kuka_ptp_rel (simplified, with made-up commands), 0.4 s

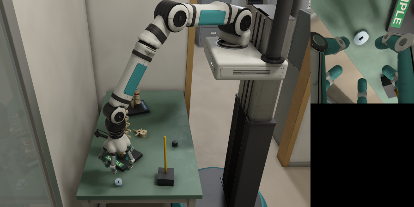R joints -36 73 74 0 33 -152, 556 355 857, 0 0 -100, -99 -13 0, 73, tips 0 -45 147, 43 -14 147, 26 36 147, -26 36 147, -42 -14 147. Torso joints 888. Base. Camera 396 1250 1679, 1 -86 -51, -100 -1 0

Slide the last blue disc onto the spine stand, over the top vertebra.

PTP_REL {A1 0.27, A2 4.66, A3 -3.84, A4 -0.02, A5 -0.70, A6 -5.23}
GRIP(63.1)
SET_thumb({thumb_x 0.0, thumb_y 5.2, thumb_z -0.1})
SET_index({index_x -5.4, index_y 1.3, index_z 0.0})
SET_middle({middle_x -3.3, middle_y -4.2, middle_z -0.1})
SET_ring({ring_x 3.2, ring_y -4.2, ring_z -0.1})
SET_little({little_x 5.1, little_y 2.2, little_z 0.0})
